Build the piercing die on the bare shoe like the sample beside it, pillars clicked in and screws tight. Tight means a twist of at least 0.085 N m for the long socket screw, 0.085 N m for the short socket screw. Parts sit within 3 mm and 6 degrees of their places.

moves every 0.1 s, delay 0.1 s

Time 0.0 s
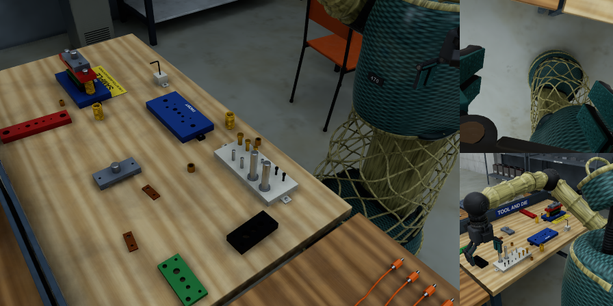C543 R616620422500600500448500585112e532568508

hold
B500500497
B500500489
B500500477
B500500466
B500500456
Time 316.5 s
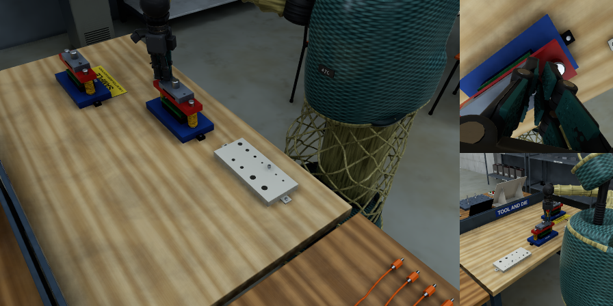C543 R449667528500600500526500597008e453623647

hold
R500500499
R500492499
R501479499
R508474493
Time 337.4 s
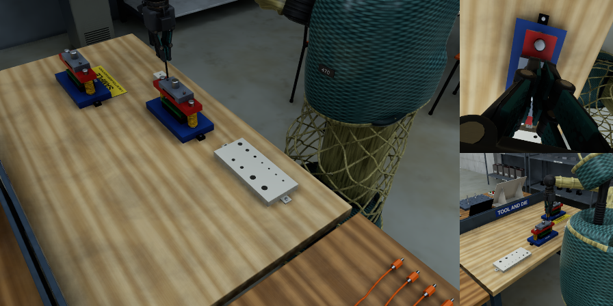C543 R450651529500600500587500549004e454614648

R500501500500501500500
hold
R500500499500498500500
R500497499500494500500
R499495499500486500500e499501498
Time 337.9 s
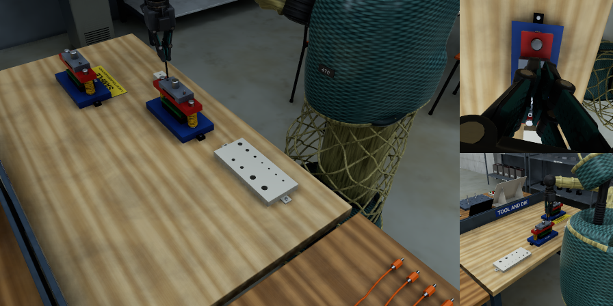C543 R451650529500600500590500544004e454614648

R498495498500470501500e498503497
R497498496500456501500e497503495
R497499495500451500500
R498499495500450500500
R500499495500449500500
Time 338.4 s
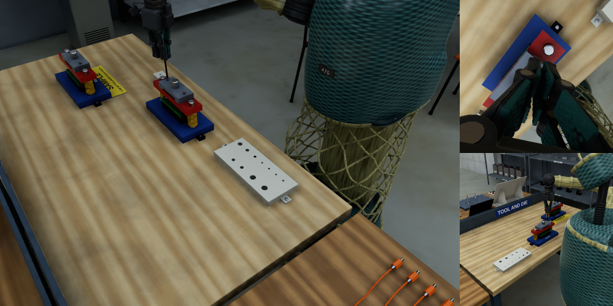C543 R449649528500600500541500591004e453615646

R501499494500449500500e497501495
R501500494500448500500e496505494
R502500495500447500500e497503496
R503500495500447500500e497502496
R505500495500448501500e497503496
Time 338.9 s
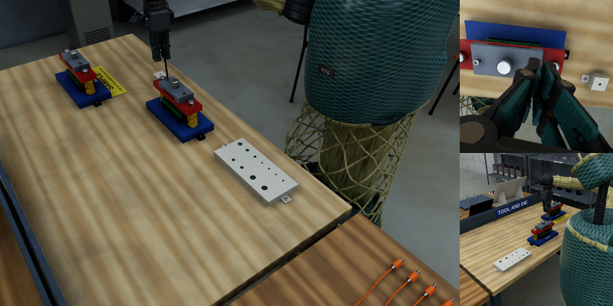C543 R449649525501600500448501585004e451615643

R505500496500448501500
R505499498500447500500
R506499499500447500500e499503498
R506500499500448500500
R506500500500448500500
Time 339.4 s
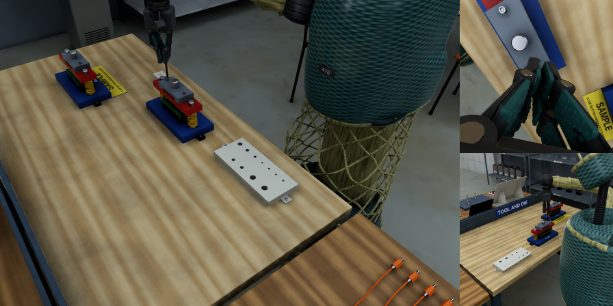C543 R452649524500600500400500503004e450616642

R506499501500448500500e500503501
R506499503500447500500e500506502
R504500503500448500500
R503500503500449500500
R503499504500449500500
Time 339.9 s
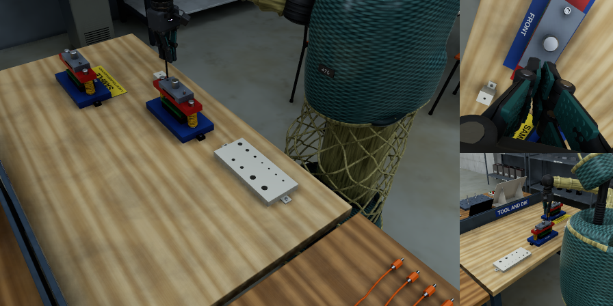C543 R454649525500600500442500419004e451618642

R502499505500450500500e501506503
R501500505500450500500
R500501505500450500500
R499499505500449500500
R499499504500449500500e501505504
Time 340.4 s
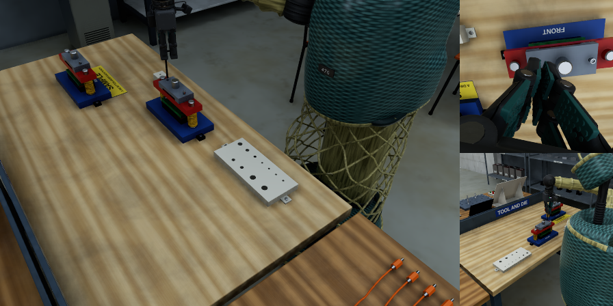C543 R455649528500600500532500405004e451619644

R497500503500450500500e501505504
R497501503500456500500
R499503502500475500500
R500504500500492501500
hold
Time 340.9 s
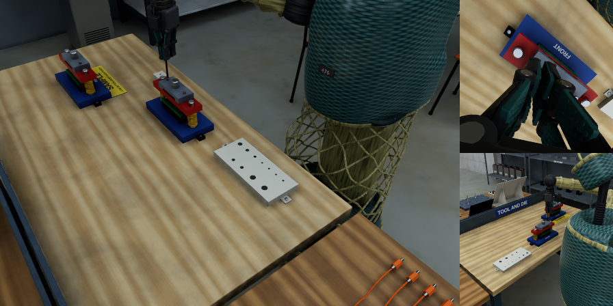C543 R453650529501600500585499447004e452621646

hold
R500500500500500500500
hold
R501500499500505501500
R502500498500520500500
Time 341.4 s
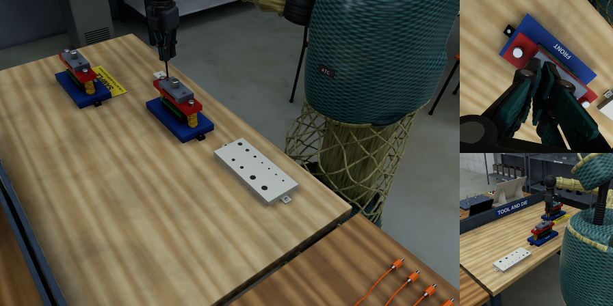C543 R453650529501600499586499448004e452621646

R503500497500535500500e498502496
R503500496500545500500
R503500495500549500500
R502500495500550500500
R501500494500550501500e498497495
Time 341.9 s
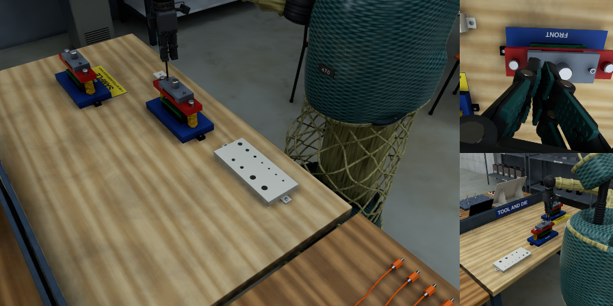C543 R455651528501600500528500404004e452620645

R500500494500550500500e498499496
R499500495500550500500e498499495
R498500495500551501500
R498500495500552501500
R497500496500552501500
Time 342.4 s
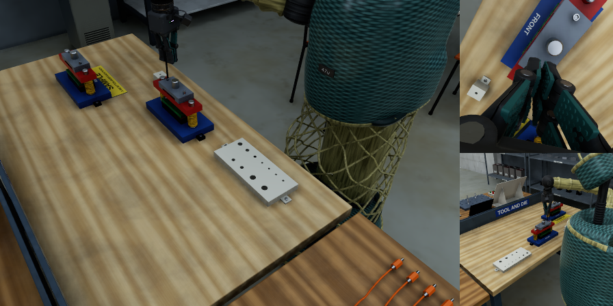C543 R454651525501600500438500422004e451619643

R496500497500552500500e499499497
R495500498500552500500e499501497
R495500498500553500500e500498499
R495500499500553501500e501496501
R495500501500553501500e501499501
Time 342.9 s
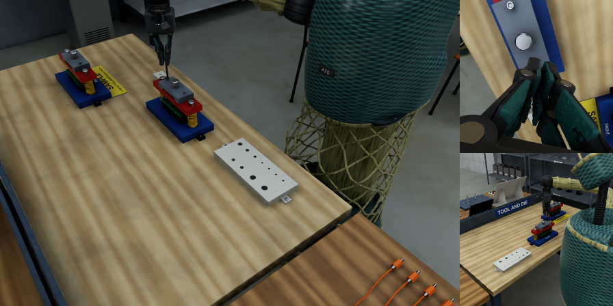C543 R452651524501600500400501509004e450617642

R495500502500552500500
R496500503500552500500
R497500503500553500500
R498500504501553500500e502499505
R498500504500552500500e502502505
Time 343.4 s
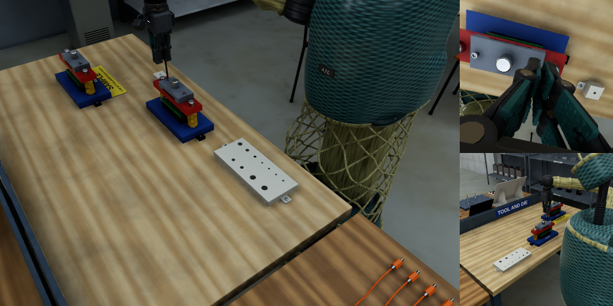C543 R449651525500600499445501583004e452615643

R499500505500553500500e502502504
R500500505500553500500
R502500505500552500500
R503500504500551500500
R503500504501551500500e502499503
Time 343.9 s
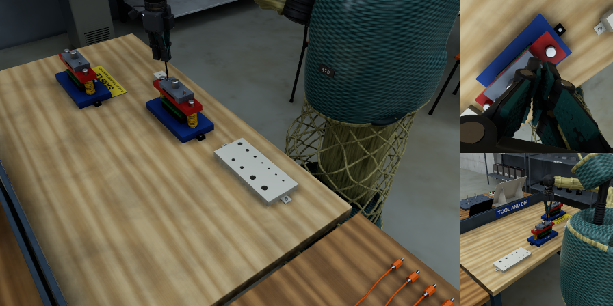C543 R449651528500600499547500588004e453615646

R504500503501551500500e501501502
R503499502500536500500
R501496500500512500500
R499495499500487500500
R498496497500465501500
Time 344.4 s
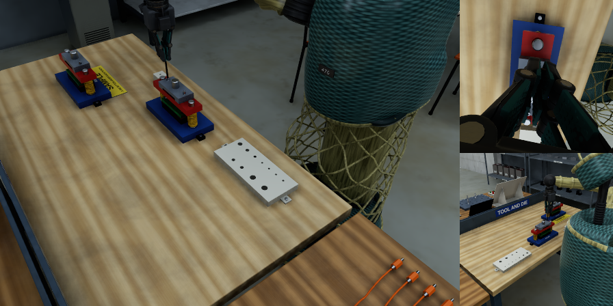C543 R450650529501600500587500549004e454615647

R498498496500453501500e498501497
R498499495500450500500e497502495
R498500495500450500500e497502494
R499500494500449500500e497501495
R501500494500448500500e497501495
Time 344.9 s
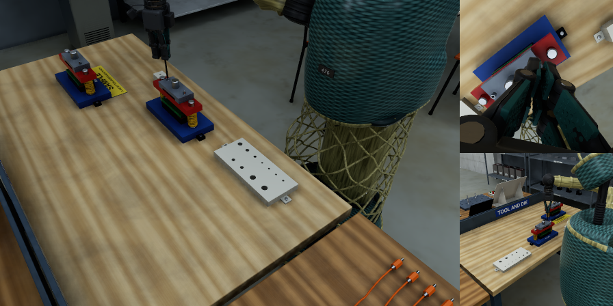C543 R449649527500600500518500598004e453615645

R502499494500448500500e497501496
R502499495500447501500e497502495
R503500496500447501500e497504494
R505500496500447500500
R505499496500447500500
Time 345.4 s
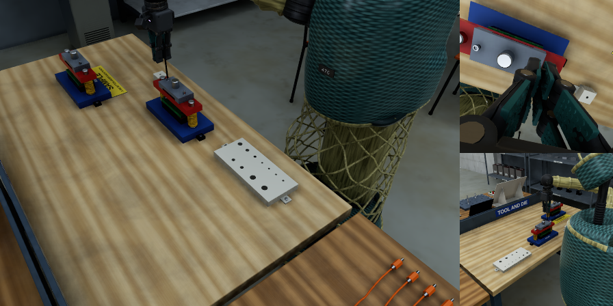C543 R450649525500600500435500576004e451616643

R506499497500448500500
R506500499500447500500e499503498
R506500500500448500500e499505499
R506500501500448500500e499505500
R506499501500448500500e500502501
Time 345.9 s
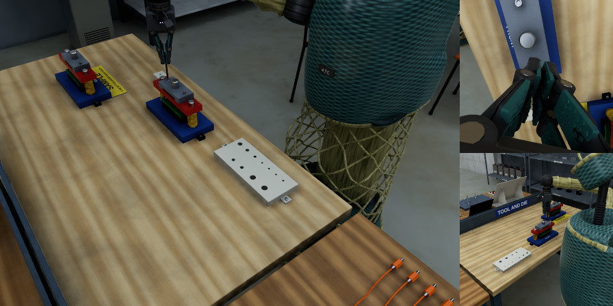C543 R453649524500600500402500478004e450617641

R505500502500447500500e501502503
R504499503500447500500e501503503
R503499504500448500500e501504504
R503500505500450500500e501505504
R502500505500450500500e502503505
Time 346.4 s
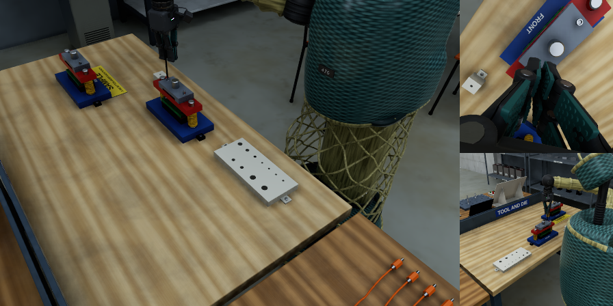C543 R454649525500600500455500411004e451618643

R501500505500450500500e502503505
R499499505500449500500e502503505
R498499505500450500500e502503505
R498500504500450500500e501505503
R498500503500450501500
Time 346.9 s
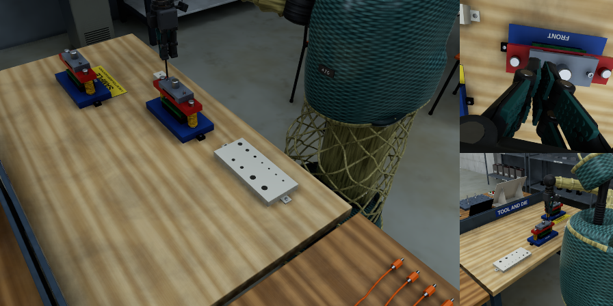C543 R454649529501600500554500416004e452620645

R498501502500461500500
R499504501500481500500
R500505500
hold
hold
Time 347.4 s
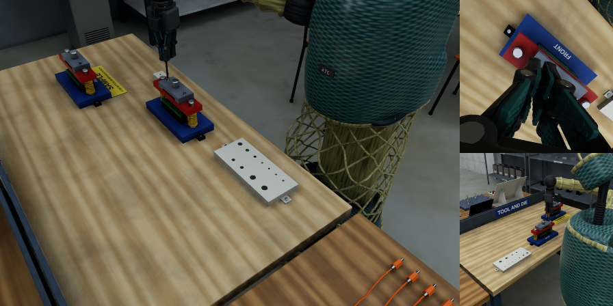C543 R453651529500600500586500448004e452622646

hold
R502500498500517500500
R503500497500534500500
R503500496500543500500e498500495
R503500495500548500500e498500496
R502500495500550500500e498498495
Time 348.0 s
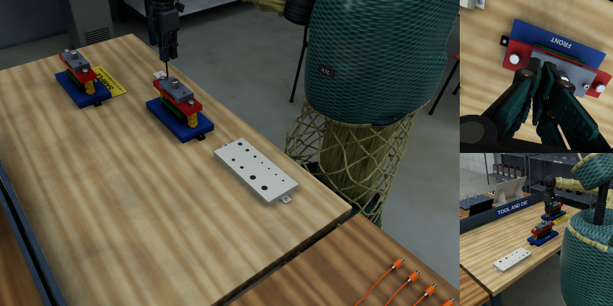C543 R454651528500600500557500418004e452621645

R502500495500550501500e498498495
R501500495500550501500
R499500495500550500500
R498500495500551500500
R497500495500552500500e498499495
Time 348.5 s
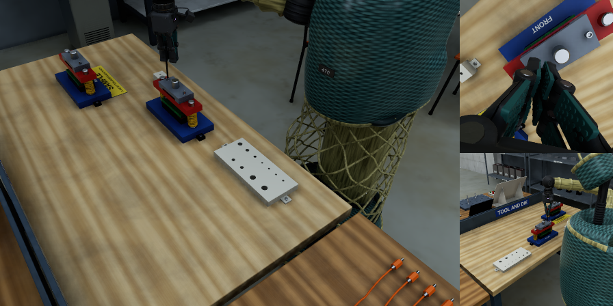C543 R455651526500600500467500406004e451619643

R497500495500552501500
R496500496500552501500
R495500497500553500500
R495500498500553500500e500499500
R495500500500553501500e500501499
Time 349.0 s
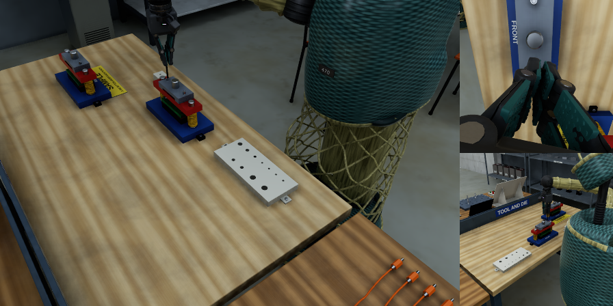C543 R453651524501600500403501476004e450617642

R495500501500552501500e501499501
R495500502500552500500e502497503
R496500502500552500500e502497503
R497500503501553500500e501500503
R497500504501553500500
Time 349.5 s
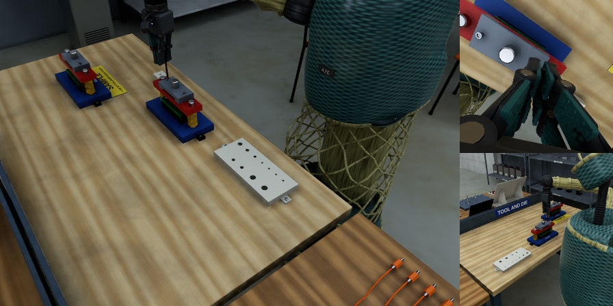C543 R450651524501600499426501568004e451616643

R498500504500552500500
R499500505500553501500
R500500505500553501500e503501506
R501500505500552500500e503501505
R502500504500551500500e503499506
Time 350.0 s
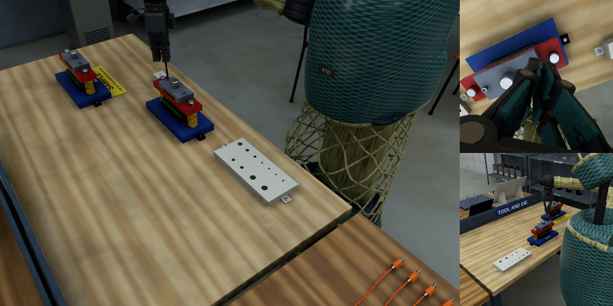C543 R449651527500600500517500599004e452616645

R503500504500551500500e502501503
R504500503500551501500
R504499502500541500500
R502496501500517500500
R499495499500491500500
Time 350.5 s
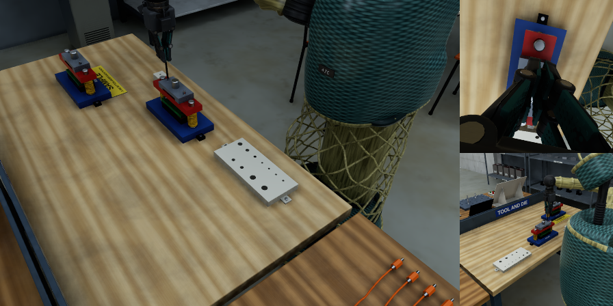C543 R450651529500600500588500548004e454615648

R498496497500469500500
R497498496500456500500e497502495
R498499495500450501500e497502495
R498500495500450501500e497502495
R500499495500449500500e497502494
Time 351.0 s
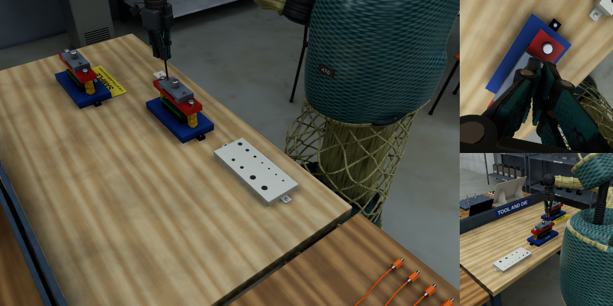C543 R449650528500600500549500587004e453615646

R501499494500448500500e497501494
R501500494500448500500e497501494
R502500495500447500500e497502495
R503500496500448500500e498501496
R504499496500447501500e498500496
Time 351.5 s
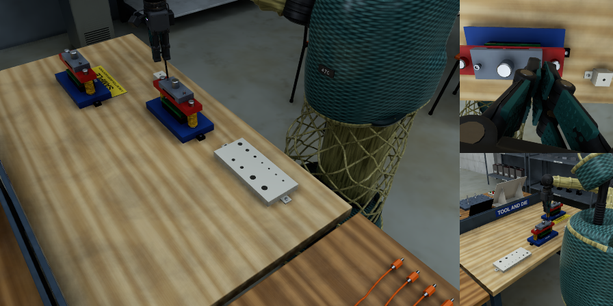C543 R449650525501600500455501589004e451616643

R505499496500447501500e498501496
R506500497500448500500e498503497
R506500498500448500500e499502499
R506499499500448500500e499502499
R506499500500448500500e499504500
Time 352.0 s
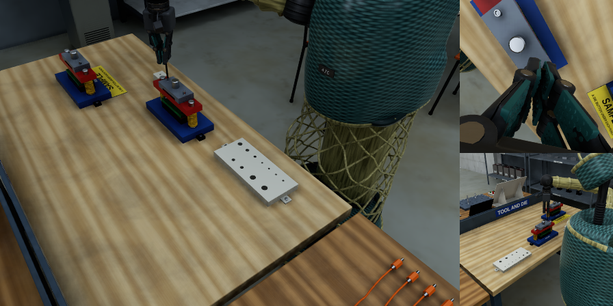C543 R451650524500600500402500521004e450617641

R506500502500447500500
R505500503500447500500
R504500503500448500500
R504499503500448500500e501504504
R503499504500449500500e501506504
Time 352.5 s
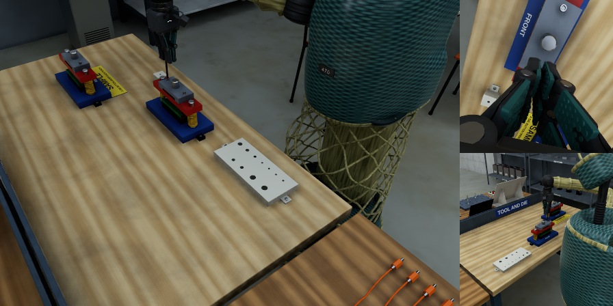C543 R454650525500600500436500423004e451618642

R502500505500450500500e501507504
R501500505500450500500
R500500505500450500500
R499499505500450500500
R498499504500450500500e501505504
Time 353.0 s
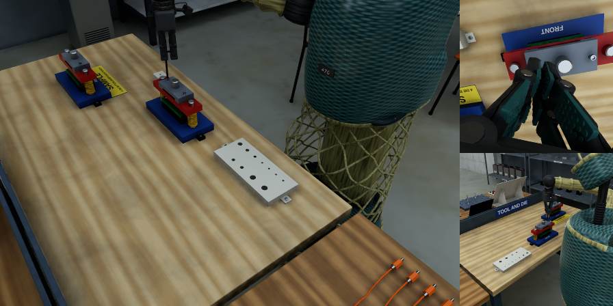C543 R455650527500600500525500403004e451620644

R497500503500450501500e501505503
R497501502500457500500
R499503501500477500500
R500504500
R501503500
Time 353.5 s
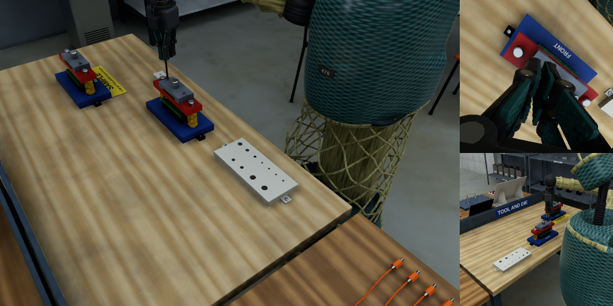C543 R453650529500600500585500448004e452622646

hold
hold
R502500498500516500500
R503500497500534500500e498501496
R503500496500544500500
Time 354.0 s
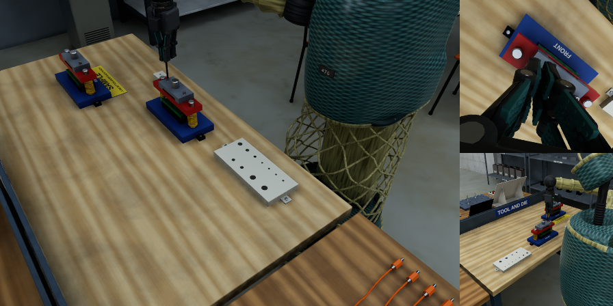C543 R454651529500600500580499440004e452621646

R503500495500548500500
R502500495500549500500
R502500495500550500500e499497496
R500500495500550500500e498500496
R500500495500550501500e498499496
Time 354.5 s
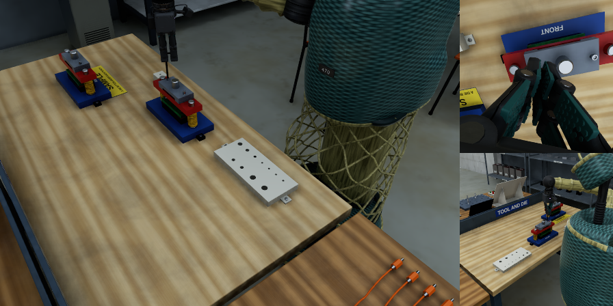C543 R455651527501600500504500400004e451620644

R499500495500550500500e499495496
R498500495500550501500e499496498
R497500495500551500500e498499496
R496500496500552500500
R495500497500552500500
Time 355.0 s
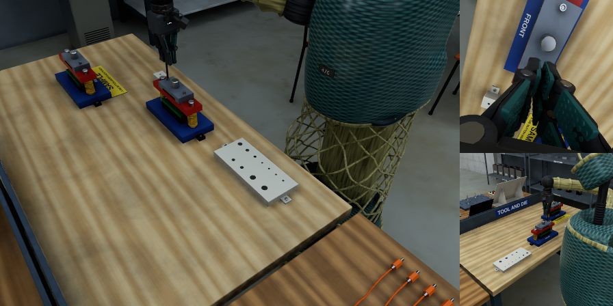C543 R454651524500600500421500439004e450619642

R495500498500553501500
R495500499500553501500e500500500
R495500501500552500500e501501502
R495500502500552500500e502498503
R496500503500553501500e502498503
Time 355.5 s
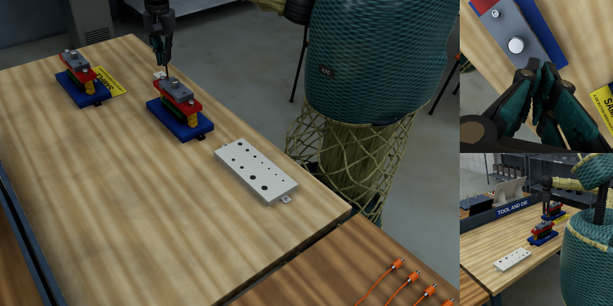C543 R451651524501600500405501532004e450617642

R497500503500553501500e502499504
R497500504500553500500
R498500504500553500500
R499500504500553500500e502501504
R500500505500553500500e502503504
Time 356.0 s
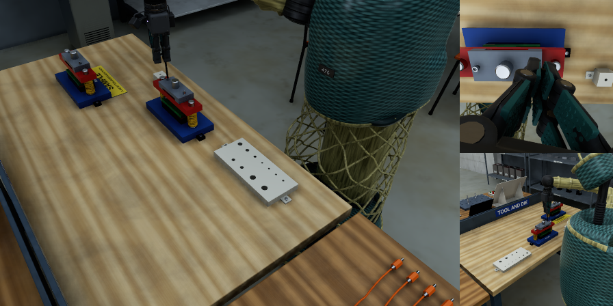C543 R449651526500600499475501597004e452616644

R501500505500552500500
R502500505500551500500
R503500504500551500500
R504500503500550500500e502500503
R504499502500543500500e501501501
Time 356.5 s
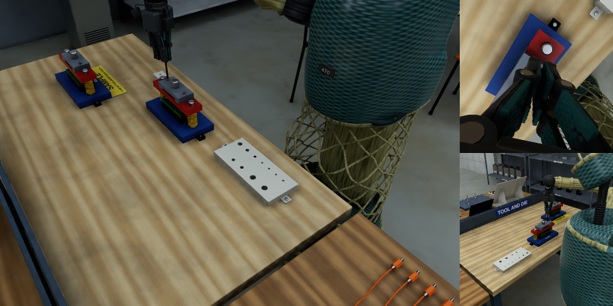C543 R450651529500600499566500575004e453616647

R502497501500520500500
R499495499500494500500
R498495497500471500500
R497498496500456500500
R498499496500450500500e497503495
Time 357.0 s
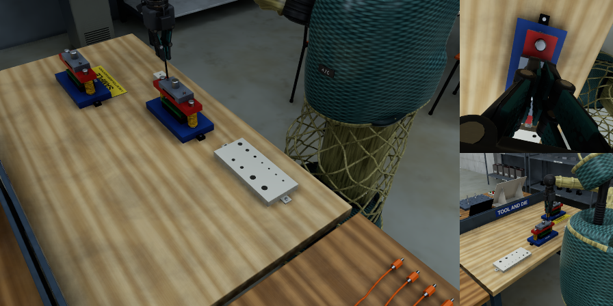C543 R450650529500600499583500556004e453615647

R499499495500450501500e496505493
R499500494500450501500
R500500494500449500500
R501500495500448500500
R502500495500448500500e497502495
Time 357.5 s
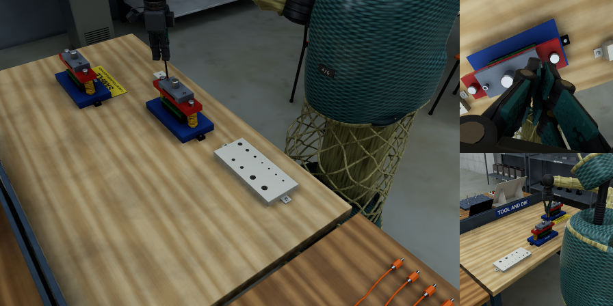C543 R449650526500600500494500600004e452616644

R503499495500448500500e497503495
R504500496500448501500e498502495
R505499496500447501500e498501496
R506499497500447500500e498501496
R506500498500448500500e498504498
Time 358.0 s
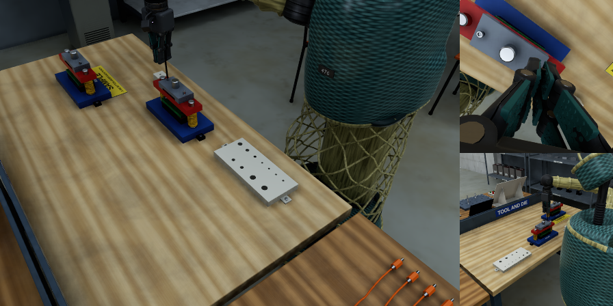C543 R450650524500600500414500550004e451617642

R506500499500448500500e499503499
R506500501500448500500e500502500
R506499501500447500500e500503501
R506499502500447500500e500504502
R504500503500447500500e501503503
